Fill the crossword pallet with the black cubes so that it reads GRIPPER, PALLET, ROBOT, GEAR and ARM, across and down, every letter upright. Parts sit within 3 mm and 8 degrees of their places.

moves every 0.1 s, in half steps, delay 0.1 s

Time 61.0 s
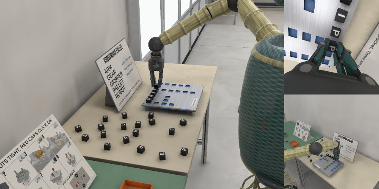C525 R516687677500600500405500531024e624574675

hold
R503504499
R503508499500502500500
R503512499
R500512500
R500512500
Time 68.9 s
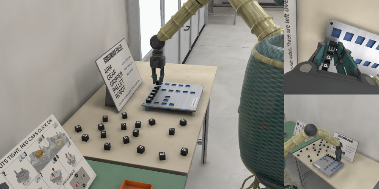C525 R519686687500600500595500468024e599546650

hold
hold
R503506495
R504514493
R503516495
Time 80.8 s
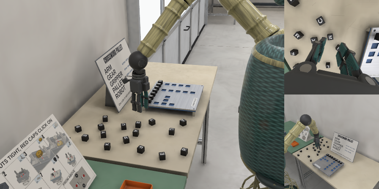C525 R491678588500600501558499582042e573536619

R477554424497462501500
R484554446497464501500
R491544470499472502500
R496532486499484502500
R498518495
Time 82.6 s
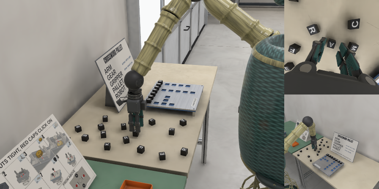C525 R486694572500600500528500596042e558547613

R495514497500502500500
R497520496e488516501
R501522498
R502518501
R500510500
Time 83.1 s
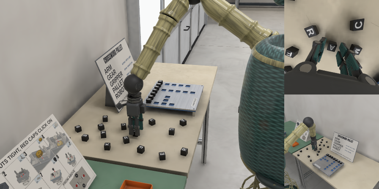C525 R485698572500600500529500596042e555550612

R500504500
hold
R500500500
hold
hold
hold
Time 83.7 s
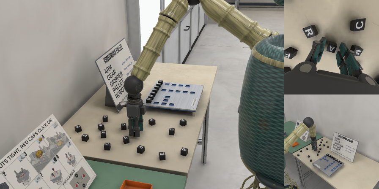C525 R485699572500600500529500596042e554551612

R500500500500500500460
R500500500500500500460
R500500500500500500464
hold
R500490500
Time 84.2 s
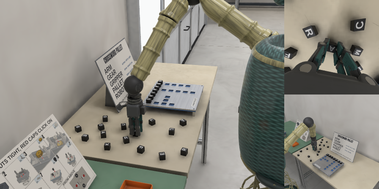C525 R485699572500600500529500596024e554551612

R500472500
R503444504500494500500
R507416513500486500500e551464532
R514408533500470500500e566470555
R522424557500448500500e571488579
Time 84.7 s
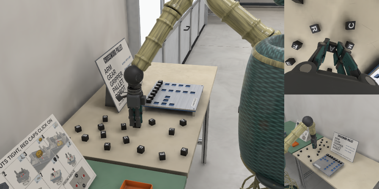C525 R486685574499600500522500598024e561545615

R529452577500432500500e572510595
R534480589501426498500e569528600
R536496594501426498500
R538502595500426500500
R538500595500424500500e573540584
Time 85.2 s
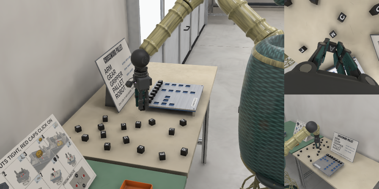C525 R495676596500600500459500591024e580548640

R539500593502424501500e573542580
R538500595502426501500e575542572
R536500594502426501500e575540563
R537500592502424501500e575542558
R536498594502424501500e574542553
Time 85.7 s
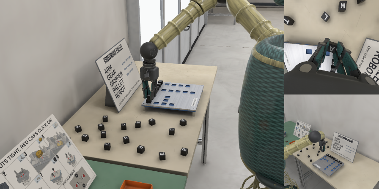C525 R505677622499600499409500542024e601560661

R538500595503426499500e573540546
R538500595503426499500e571538540
R537498592502424501500e571538536
R535498591502424501500e569538532
R537502592503424499500e563538527
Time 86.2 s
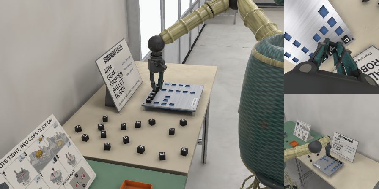C525 R516677648500600499404499472024e622571674

R534504589503426499500e558536524
R530510580502426501500e549536519
R526520566502424501500e537534515
R519528549503430499500e523532512
R511530531503440499500
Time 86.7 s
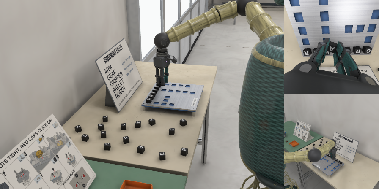C525 R524680670500600500445500416024e637581680

R504526514500458500500
R503520504500480500500
R500512500
R498506499
hold
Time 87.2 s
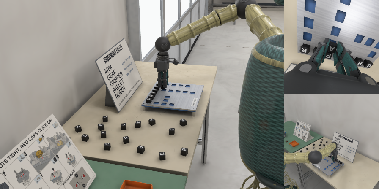C525 R525686673500600500468500405024e638585681

R501500498
hold
hold
R498498499500498500500
hold
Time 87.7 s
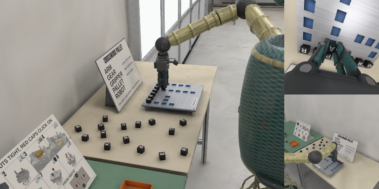C525 R525686673500600500468500405024e638585681

hold
R503506499
R505514498
R503516499
R500514500
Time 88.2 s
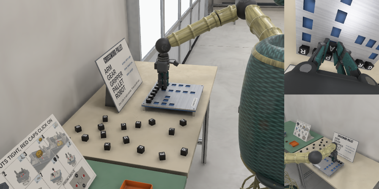C525 R526688673500600500469500405024e638586682

R498512499
R499510497
hold
R501500498
hold
R500500500
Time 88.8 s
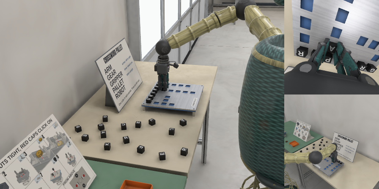C525 R526691673500600500469500405024e637587682

R500500500500500500518
hold
hold
hold
R499496497
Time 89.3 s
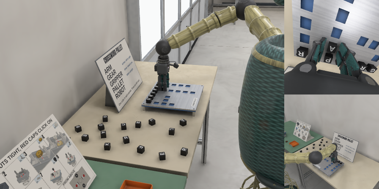C525 R526691673500600500469500405042e637587682

R499482497
R499464497e510492498
R498444487500508500500e511484497
R495432472500522500500e506472492
R484448446500544500500e486464488
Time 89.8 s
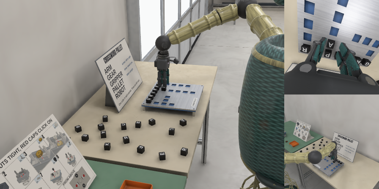C525 R526682671500600500464500407042e639585681

R478476418498562499500e463466485
R473494402498572499500e447464481
R472498392498576499500e440462477
R472498387498578499500e433460473
R471500385500578500500e428458469
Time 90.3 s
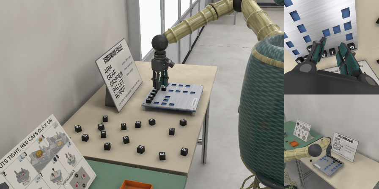C525 R519677647500600500417500445042e629575677

R470500386500576500500e425458462
R472500387498576499500e423458457
R472504387498578499500e419458452
R473512390497578501500e416462448
R472528399497576501500e414470445
